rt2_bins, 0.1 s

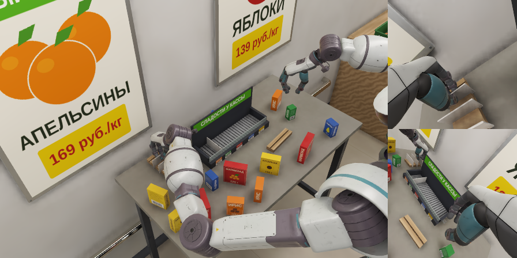R 620 -330 263, 0 0 -100, 88 47 0, 24, tips 21 36 153, 34 80 155, 9 80 154. L 882 244 59, 7 15 -99, -100 -6 -8, 0, tips 21 -48 153, 34 -67 154, 9 -67 154. Base. Camera -105 829 1338, 55 -44 -70, -66 -75 -5

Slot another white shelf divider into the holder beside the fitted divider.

0 128 128 128 128 128 128 202 128 128 128 128 128 128 128 128 128 127 127 138 128 128 127 255 128 127 128 128 129 128 128 129 128 128 128 128
